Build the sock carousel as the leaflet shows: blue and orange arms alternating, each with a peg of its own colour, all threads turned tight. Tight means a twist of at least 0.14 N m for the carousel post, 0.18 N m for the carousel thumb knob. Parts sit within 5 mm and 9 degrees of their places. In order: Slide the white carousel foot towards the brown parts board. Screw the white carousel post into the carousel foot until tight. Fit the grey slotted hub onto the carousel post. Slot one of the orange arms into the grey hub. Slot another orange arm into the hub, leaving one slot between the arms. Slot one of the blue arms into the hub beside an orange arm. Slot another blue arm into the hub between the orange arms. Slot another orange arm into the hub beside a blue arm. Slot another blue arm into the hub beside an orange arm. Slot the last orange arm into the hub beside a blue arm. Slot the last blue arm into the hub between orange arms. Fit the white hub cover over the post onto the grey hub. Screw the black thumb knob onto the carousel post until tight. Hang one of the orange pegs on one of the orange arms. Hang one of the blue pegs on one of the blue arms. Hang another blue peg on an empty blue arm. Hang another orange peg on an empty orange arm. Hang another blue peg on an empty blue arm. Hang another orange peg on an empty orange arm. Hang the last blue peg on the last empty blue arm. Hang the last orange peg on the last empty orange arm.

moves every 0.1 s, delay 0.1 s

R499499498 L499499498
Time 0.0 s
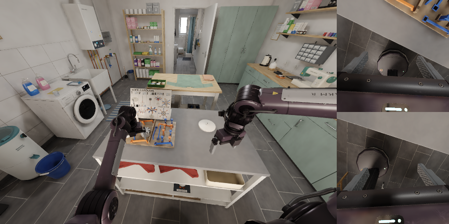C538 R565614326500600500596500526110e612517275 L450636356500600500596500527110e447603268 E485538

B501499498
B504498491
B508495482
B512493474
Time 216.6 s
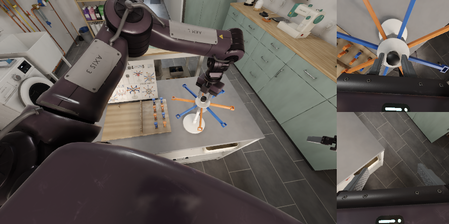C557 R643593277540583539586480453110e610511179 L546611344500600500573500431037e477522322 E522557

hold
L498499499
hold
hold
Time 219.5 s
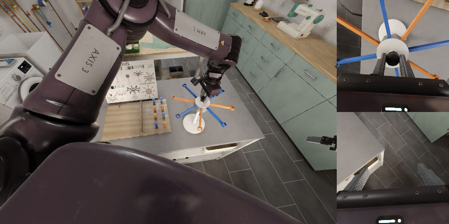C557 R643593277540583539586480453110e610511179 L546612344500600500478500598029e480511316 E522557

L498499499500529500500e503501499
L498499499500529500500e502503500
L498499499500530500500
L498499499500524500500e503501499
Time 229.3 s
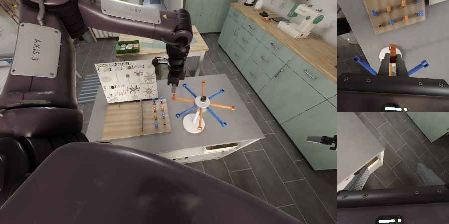C557 R644593277540583539586480453110e611512179 L507604353499600500522500598013e442513325 E522557

L498517499
L498521499
L498526499
L498527499
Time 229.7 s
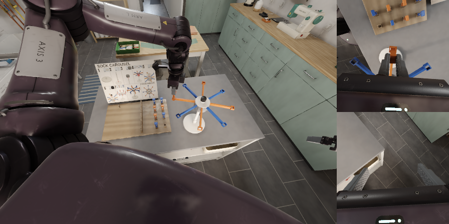C557 R644593277540583539586480453110e611512180 L507610353500600500522500598013e442517327 E522557

L498524499
L498521499
L498517499
L498513499
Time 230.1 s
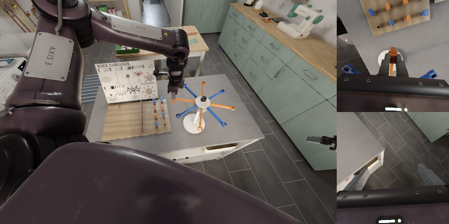C557 R644593277540583539586480453110e611512179 L507617353500600500522500598013e443520328 E522557

hold
hold
L498507499
L499503498
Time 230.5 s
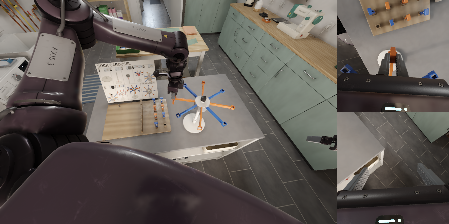C557 R644593278540583539586480453110e611512180 L508618354501600500522500598013e443520329 E522557

L499500498
L499497498500500500513
L499497498
hold
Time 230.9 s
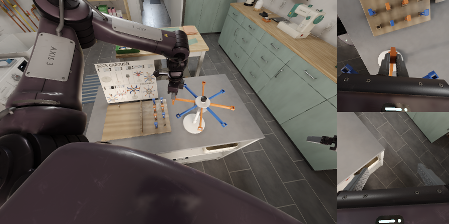C557 R644593277540583539586480453110e611511179 L507617352500600500522500598013e443519327 E522557

hold
hold
hold
hold
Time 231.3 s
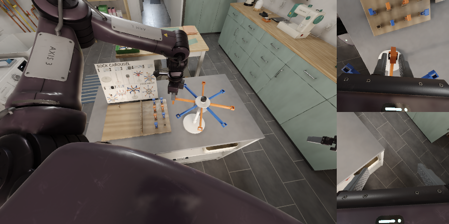C557 R643593277540583539586480453110e611511179 L508617352500600500522500598026e443519327 E522557

hold
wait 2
L497499499
hold
L498499499
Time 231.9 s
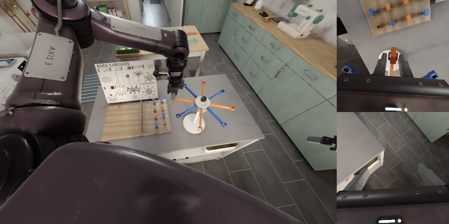C557 R643593277540583539586480453110e611511179 L507617352500600500522500598026e442519327 E522557

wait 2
L497492498500494500500
L493485496500487499503
L484486492500475498500
L474491489500464498500e472503496
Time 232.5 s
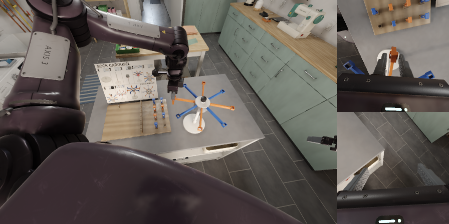C557 R643593277540583539586480453110e610511179 L505613351501600500507500600026e436519326 E522557

L471498488499456498500e469506495
L473505489499452497500e470511495
L477511490499451497500
L480515492498451498500
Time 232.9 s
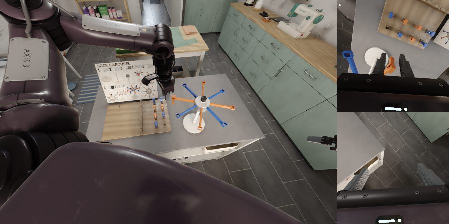C557 R643593277540583539586480453110e611511179 L495613347504600501451501587029e425521324 E522557

L484518494497451498500
L488520497497451497500
L491521499497451497500e491516499
L493523500496450497500e495515500
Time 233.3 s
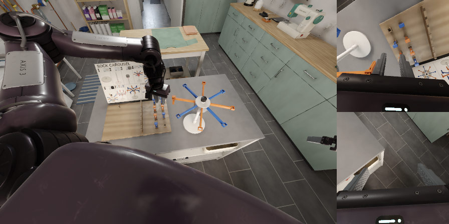C557 R644593277540583539586480453110e611512179 L488620345507600501405507529029e416530323 E522557

L496523502496450497500e495515500
L498523504496451497500e498516501
L501523505495451497500e502517503
L502524506495451497500e503518503
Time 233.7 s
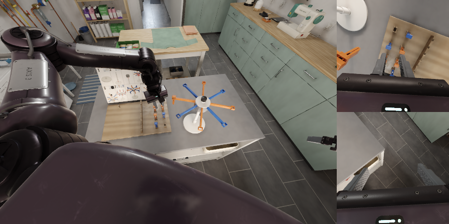C557 R644593277540583539586480453110e611511179 L487631346511599501411510455029e414536322 E522557

L503526507495451496500e504518502
L505526509494452496500e506517503
L506526510494455496500
L506527509494460497500
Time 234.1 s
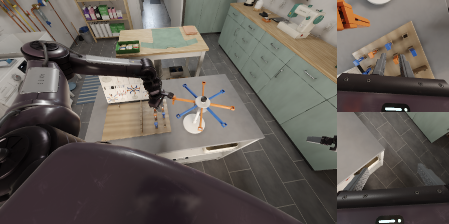C557 R644593277540583539586480453110e611512179 L489644350515599502475506403029e416546324 E522557

L504521508496471498500
L503514506498483499500
L501506502499492499500
L500501500
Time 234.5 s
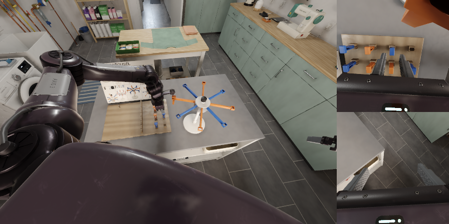C557 R644593277540583539586480453110e611511179 L491652353517599503512500401029e418551324 E522557

hold
L499499499500500500500
L499499499
L499501499
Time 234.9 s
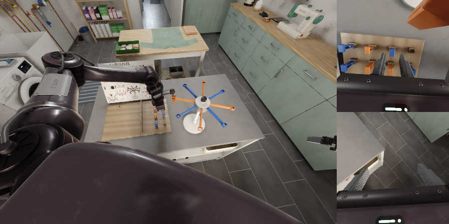C557 R644593277540583539586480453110e611511179 L491653354517598503514500401029e418551325 E522557

L499508500
L499515500
L498519500
L498520500
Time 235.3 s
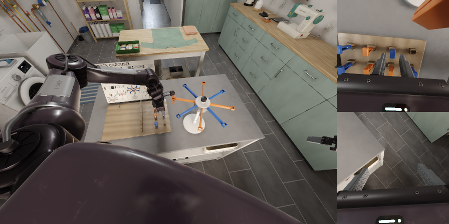C557 R644593277540583539586480453110e611512179 L491659354517599502514500401029e420554325 E522557

L499516499
L499509499500500500471
L499504500
hold
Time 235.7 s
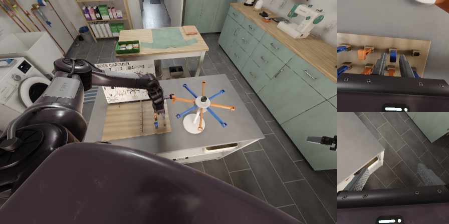C557 R644593277540583539586480453110e611511179 L491663354517599502514500401029e421556325 E522557

L499500499
hold
hold
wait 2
L499490499e500494501
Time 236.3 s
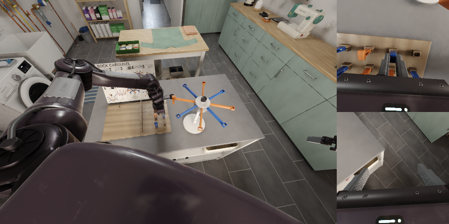C557 R644593277540583539586480453110e611511179 L491664354517599502514500401013e421557325 E522557

L499478499e497487501
L499463499500498500500
L500451497500496500500
L502442495500493500500
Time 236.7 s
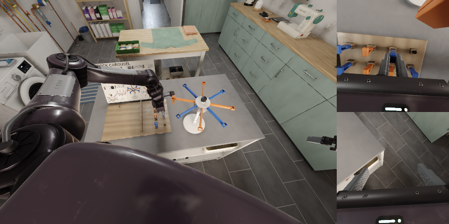C557 R644593277540583539586480453110e611511179 L491655354517599503516500401013e419552325 E522557

L503438493500491500500e492477498
L506437489499490500500e497476498
L510439484499489500500e503472500
L515442478500488500500e510463501
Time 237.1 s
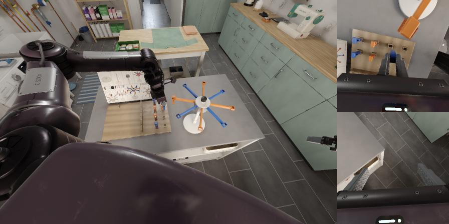C557 R644593277540583539586480453110e611511179 L494624350517598505530500405013e414538323 E522557

L519447471500488500500e515452499
L523456463500489500500e522455499
L526466458499490500500e526459498
L525479459499492500500e528472501
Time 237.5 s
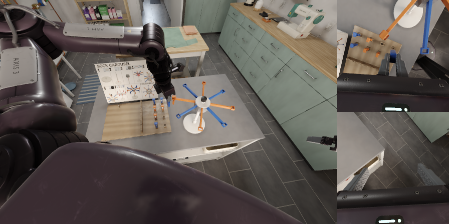C557 R644593277540583539586480453110e611512179 L503603337515598509546501411013e422519322 E522557

L522490464500494500500e526484503
L516496474e520493504
L509499484499498499500
L502500492
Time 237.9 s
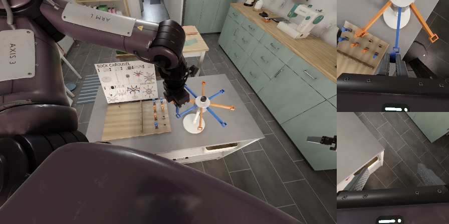C557 R643594277540583539586480453110e611512179 L512599323514598510553501415013e430515324 E522557

hold
hold
hold
hold
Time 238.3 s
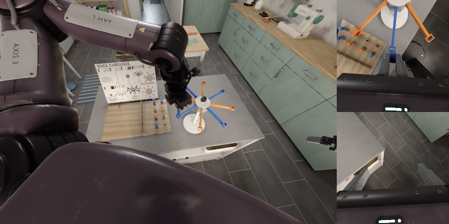C557 R643593277540583539586480453110e611512179 L512599322515598509554500416013e430515323 E522557

hold
L500500500
hold
hold
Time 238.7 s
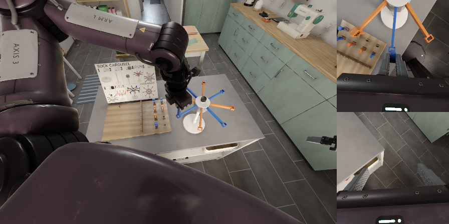C557 R644593277540583539586480453110e611512179 L513599322515598509554500416013e431515324 E522557

hold
L498501500
L498503500
L498504500
L498505500
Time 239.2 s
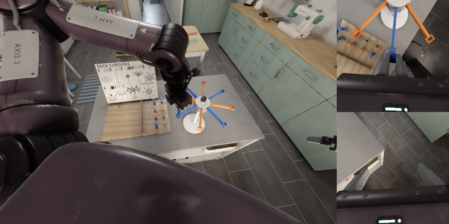C557 R643593277540583539586480453110e611512179 L513600322515598509554500416013e431515324 E522557

L498507500
L498509499
L498506499
hold
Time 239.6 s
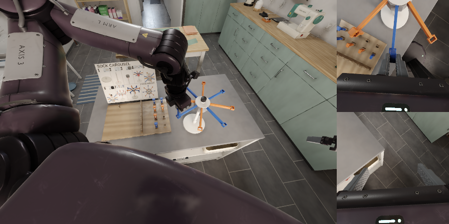C557 R644593277540583539586480453110e611512179 L512603322515598509554500416013e431517324 E522557

hold
L498505499
L498510499
L498515499
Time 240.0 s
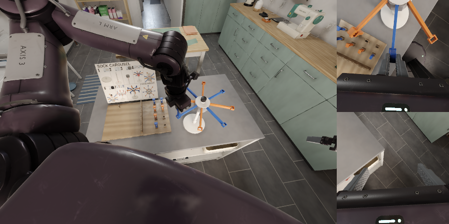C557 R644593277540583539586480453110e611512179 L512604322515598509554500416013e431517325 E522557

L498520499
L498524499
L498525499e508509504
L498522499
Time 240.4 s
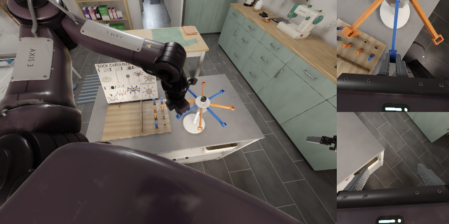C557 R644593277540583539586480453110e611512180 L512611323515598509554500416013e432521327 E522557

L498518499
L498515499
L498512499
L498511499500500501500
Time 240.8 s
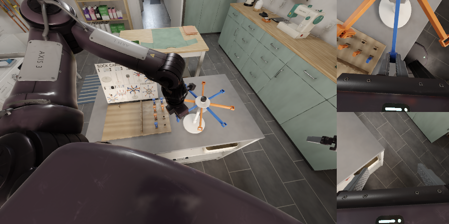C557 R644593277540583539586480453110e611512180 L513618323515598510554500416013e434523328 E522557

L498510500
L498506500
L498502500
L499499500
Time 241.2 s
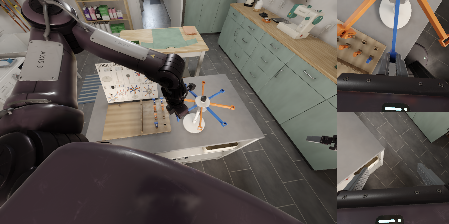C557 R644593278540583539586480453110e612512180 L513618323516598511554501416013e434524328 E522557

L499497500499500501513
L499497500
hold
L499498499
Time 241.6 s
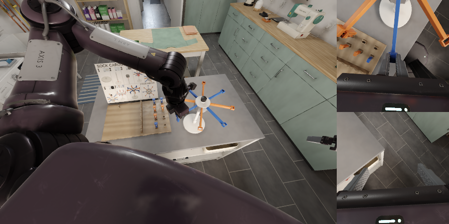C557 R644593277540583539586480453110e611512179 L513617323514599509553500416021e434523327 E522557

hold
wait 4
L498500499
hold
hold
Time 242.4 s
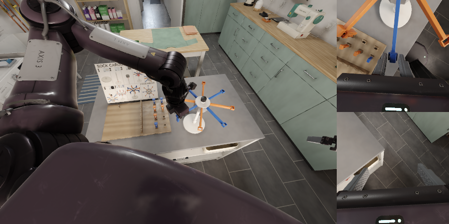C557 R643593277540583539586480453110e611512179 L512617322514599509554500416026e434523327 E522557

hold
L496490502500501500500
L492483508500502500503
L483486524500503501500
L472496540499505502500e478499493
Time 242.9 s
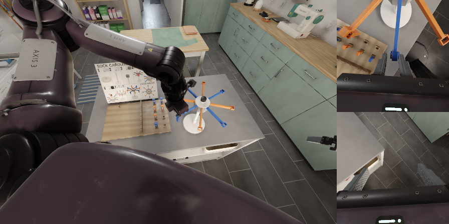C557 R643593277540583539586480453110e610512179 L510612325514599509552501414026e429521326 E522557

L467511549499508503500e481504495
L466525551499509504500e491511500
L467534549499510504500e498514503
L469537546499511504500e504514505
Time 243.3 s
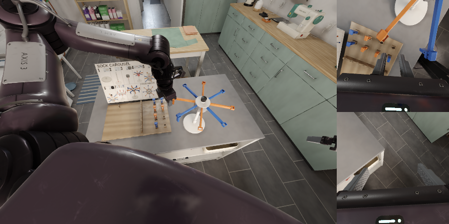C557 R644593277540583539586480453110e611512179 L499617345510599506543501410029e423523324 E522557

L469539544499511505500
L470539544499511504500e512523509
L470539545499510504500e516529510
L470539544499509503500e519530509
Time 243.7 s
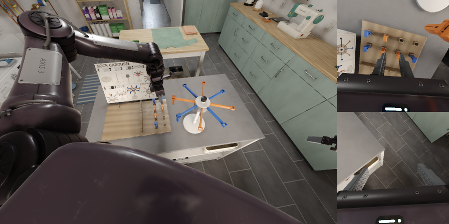C557 R643593277540583539586480453110e611511179 L485634365505600502527501404029e426531327 E522557

L474535539500508502500e521527508
L478529533500506502500e522529507
L485520522500503501500
L491512512500502501500
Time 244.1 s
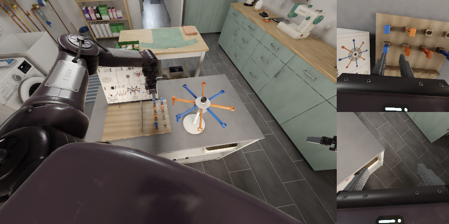C557 R644594277540583539586480453110e611512178 L474650383501600500516500401029e434544330 E522557

L497503505
hold
hold
hold
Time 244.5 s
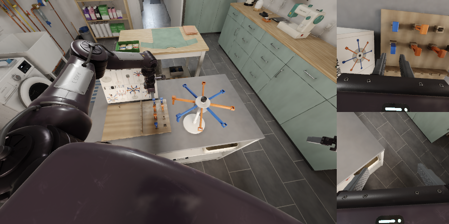C557 R643593277540583539586480453110e611511178 L471653387500600500514500401029e437547330 E522557

hold
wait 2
L500499499
hold
hold
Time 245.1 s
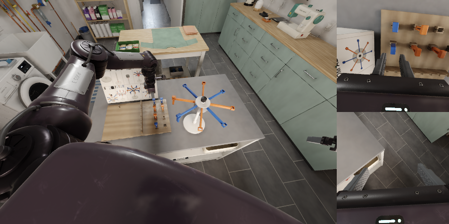C557 R643593277540583539586480453110e611511179 L472653387500600500514500401029e437547330 E522557

L499500498
hold
L499504499
L499511499
L500517499
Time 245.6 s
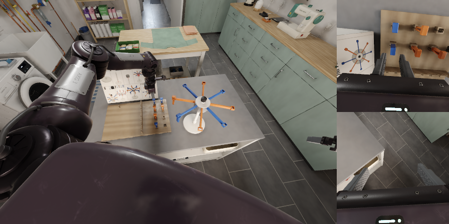C557 R644593277540583539586480453110e611512179 L472655387500600500514500401029e437547330 E522557

L500521499
L499519499
L498513499
L499506499500500500471
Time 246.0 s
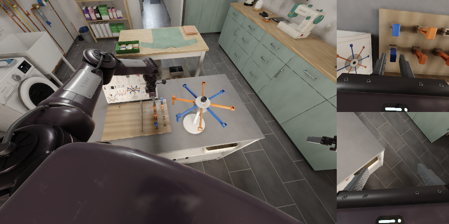C557 R643593277540583539586480453110e611511178 L472664387500600500514500401029e441554330 E522557

L499502498
hold
hold
hold
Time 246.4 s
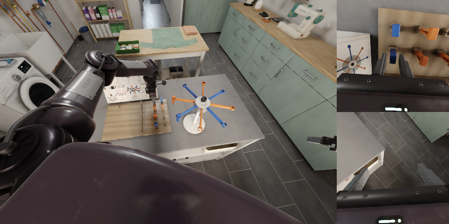C557 R643593277540583539586480453110e611511179 L472664387500600500514500401014e442554330 E522557

hold
hold
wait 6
L499489499
L500477498
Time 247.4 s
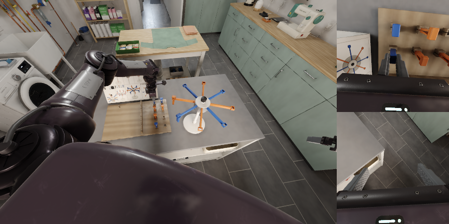C557 R643593277540583539586480453110e611511179 L472664386500600500514500401013e442554330 E522557

L506464497500505500500
L514455496500511500500
L524448495500517500500
L532445493500523500500e513465500
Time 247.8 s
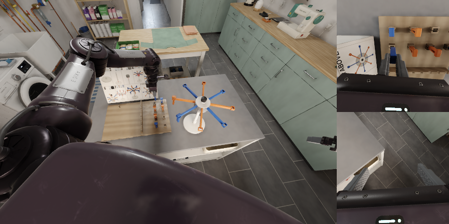C557 R644593277540583539586480453110e611511178 L477647386500600500502500400013e438545330 E522557

L536445492500528500500
L537446492499531500500
L539447492499532500500
L540448492500532500500
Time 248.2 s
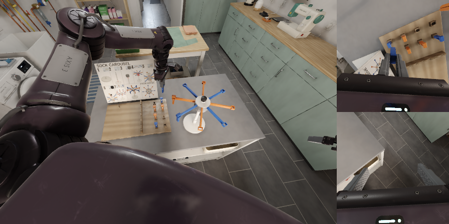C557 R643593277540583539586480453110e610511178 L495619383500600500454500411013e447526329 E522557

L543451491500531500500
L545457491500528499500
L545469491500522499500
L541482492500516500500e546496489
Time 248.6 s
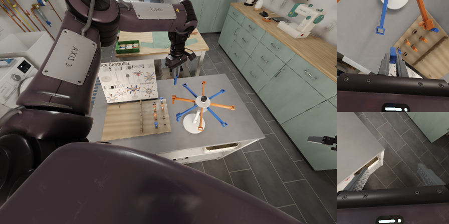C557 R643593277540583539586480453110e610511179 L515600379500600500421500438013e463517325 E522557

L530493494500510500500e537501491
L517498496500505500500
L505500497
L499500499500500499500
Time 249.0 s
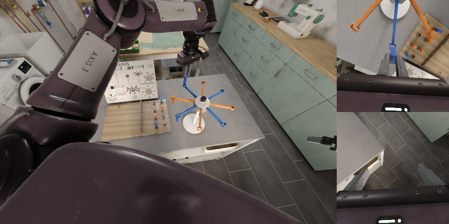C557 R643593277540583539586480453110e610511179 L525599377500600500416500446013e472517322 E522557

hold
hold
L498503499
L499507499
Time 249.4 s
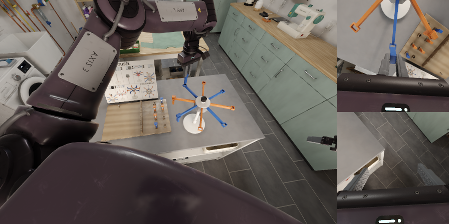C557 R643593277540583539586480453110e611511179 L525599377501600500416500446013e473517322 E522557

L498510499
L498511499
L497507499
hold
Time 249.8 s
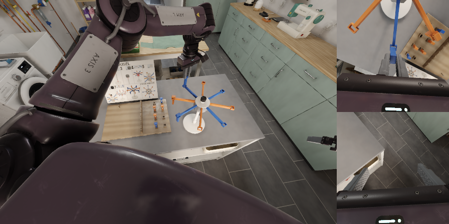C557 R643593277540583539586480453110e610511179 L525603378500600500416500446013e473519323 E522557

hold
L498504499500500501500
hold
hold
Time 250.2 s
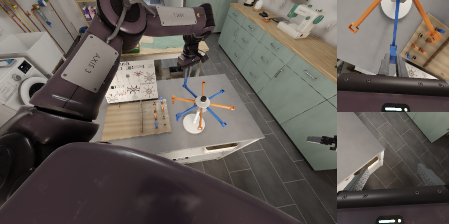C557 R643593277540583539586480453110e611512179 L525603378500600500416500446013e473520323 E522557

L497500498
L497497498
L497494499
L498491499
